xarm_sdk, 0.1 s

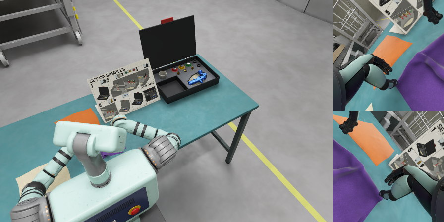R 484 -180 53, 0 0 -100, 100 4 0, 24, tips 13 21 104, 18 57 105, 4 58 105. L 495 3 55, 0 -1 -100, -99 11 0, 24, tips 13 -21 104, 17 -57 105, 4 -58 105. Base. Camera -386 -8 1180, 57 -35 -75, -52 -85 0
right.set_servo_cartesian([484.0, -180.0, 53.4, -179.8, -0.2, 92.5])
right.set_gripper_position(252)
right.move_thumb(12.6, 21.1, 104.5)
right.move_index(17.7, 57.4, 105.3)
right.move_middle(3.5, 57.9, 105.2)
left.set_servo_cartesian([495.5, 2.9, 54.8, -180.0, -0.3, -96.4])
left.set_gripper_position(253)
left.move_thumb(12.9, -20.9, 104.2)
left.move_index(17.3, -57.2, 105.3)
left.move_middle(3.6, -57.9, 105.2)
base.move(0.0, 0.0, 0.0)

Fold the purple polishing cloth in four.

right.set_servo_cartesian([483.0, -179.7, 47.7, -179.8, -0.2, 92.5])
right.move_thumb(12.6, 21.4, 104.5)
right.move_index(17.7, 57.5, 105.3)
right.move_middle(3.5, 58.3, 105.2)
left.set_servo_cartesian([495.8, 3.1, 49.2, -180.0, -0.3, -96.4])
left.move_thumb(13.0, -21.5, 104.4)
left.move_index(17.4, -57.1, 105.3)
left.move_middle(3.5, -57.8, 105.2)
